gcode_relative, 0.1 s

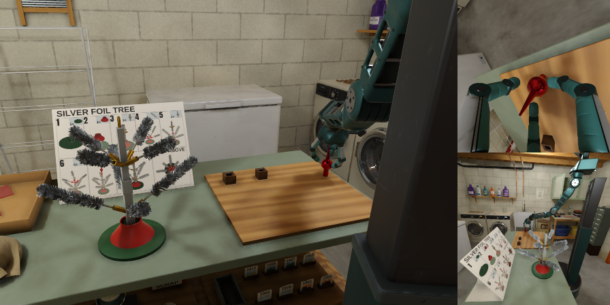R 634 -4 81, 34 0 -94, -82 49 -29, 54, tips 0 -36 152, 31 18 152, -30 17 152. Base. Camera -461 260 526, 93 8 -37, 8 -100 1

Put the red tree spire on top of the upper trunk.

G91 G1 X-0.6 Y0.3 Z-4.3 A0.0 B0.0 C0.0 S46.7
M100 (index) -1.8 -0.5 -0.7
M100 (middle) 1.8 -0.5 -0.7
